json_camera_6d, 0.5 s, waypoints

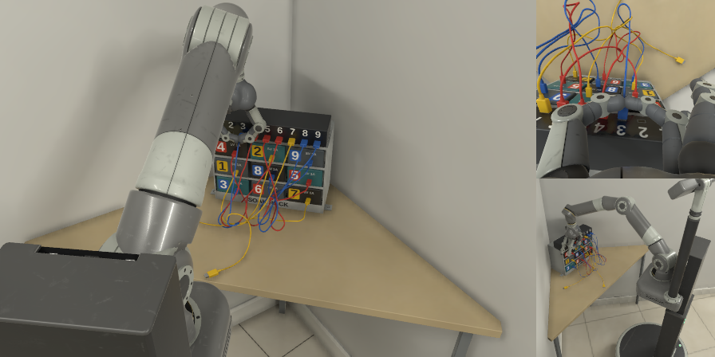R -79 -100 1355, 5 84 54, -98 -7 19, 0, tips 0 -12 159, 30 107 170, 0 6 161, -30 108 169. Base. Camera 955, -1 -81 -59
{"arm": {"position": [-0.079, -0.100, 1.355], "rotation": [-0.199, 0.535, -0.821, -0.979, -0.067, 0.193], "gripper": 0.000, "thumb": [0.000, -0.012, 0.159], "index": [0.030, 0.107, 0.170], "middle": [0.000, 0.006, 0.161], "ring": [-0.030, 0.108, 0.169]}, "base": [0.000, 0.000, 0.000]}

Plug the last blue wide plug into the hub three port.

{"arm": {"position": [-0.077, -0.109, 1.363], "rotation": [-0.193, 0.547, -0.814, -0.980, -0.065, 0.189], "gripper": 0.000, "thumb": [0.000, 0.003, 0.149], "index": [0.030, 0.106, 0.170], "middle": [0.000, -0.017, 0.144], "ring": [-0.030, 0.106, 0.171]}, "base": [0.000, 0.000, 0.000]}
